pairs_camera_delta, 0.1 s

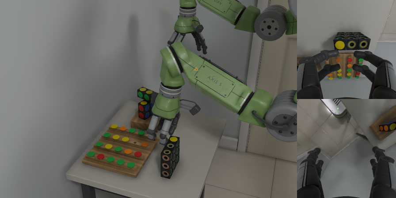R 143 -173 1344, 2 85 52, -87 27 -40, 126, tips 18 -74 147, 18 74 147, -18 74 147, -18 -74 147. L 39 110 1044, -12 84 52, -39 44 -81, 33, tips 18 23 131, 18 -26 135, -18 -23 130, -18 23 131. Base. Camera 1518, -2 -85 -52

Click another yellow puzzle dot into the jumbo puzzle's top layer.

R: position x=+1 y=+0 z=+0 middle middle_x=+0 middle_y=+0 middle_z=+0 | L: position x=-33 y=-18 z=+16 rotation rx=+0.7 ry=+0.1 rz=-0.3 grip=-2 thumb thumb_x=+0 thumb_y=+0 thumb_z=-1 index index_x=+0 index_y=+3 index_z=-4 middle middle_x=+0 middle_y=+0 middle_z=+0 ring ring_x=+0 ring_y=+0 ring_z=-1 | base forward=+0 left=+0 turn_left=+0.0
